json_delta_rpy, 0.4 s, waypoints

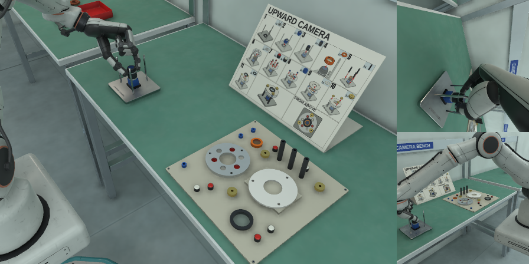R 593 361 76, 1 -65 -76, 100 -3 5, 14, tips 20 42 176, 21 91 178, 9 63 89, -14 60 80, -31 59 72. Camera 101 -565 720, 48 56 -68, 76 -65 0

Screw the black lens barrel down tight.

{"arm": {"position": {"x": -6.9, "y": -2.0, "z": 0.5}, "rotation": {"roll": 0.4, "pitch": -0.4, "yaw": 31.5}, "grip": 0.14, "thumb": {"thumb_x": 0.1, "thumb_y": -3.1, "thumb_z": 0.0}, "index": {"index_x": -0.1, "index_y": 3.6, "index_z": -0.6}, "middle": {"middle_x": -0.1, "middle_y": -0.3, "middle_z": 0.2}, "ring": {"ring_x": -0.2, "ring_y": -0.9, "ring_z": -0.1}, "little": {"little_x": 0.6, "little_y": -0.1, "little_z": -0.1}}}
